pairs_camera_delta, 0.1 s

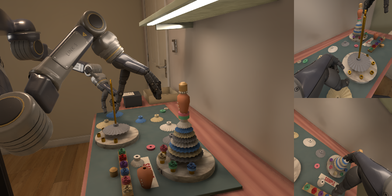R -28 -4 634, 7 96 27, 98 -12 16, 96, tips 15 -12 123, 21 106 124, 4 106 125, -13 107 122, -28 104 102. L -169 58 958, -3 98 -21, -98 1 20, 20, tips 15 -22 125, 15 -71 126, 6 -44 74, -10 -40 66, -21 -39 59. Base. Camera 1245, -7 -96 -27

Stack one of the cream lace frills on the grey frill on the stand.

R: position x=+0 y=+0 z=+0 | L: position x=-10 y=-2 z=+37 rotation rx=+0.1 ry=+7.7 rz=+2.3 grip=-1 thumb thumb_x=+0 thumb_y=+0 thumb_z=+0 index index_x=+0 index_y=+0 index_z=+0 middle middle_x=+0 middle_y=+0 middle_z=+0 ring ring_x=+0 ring_y=+0 ring_z=+0 little little_x=+1 little_y=+0 little_z=-1 | base forward=+0 left=+0 turn_left=+0.0
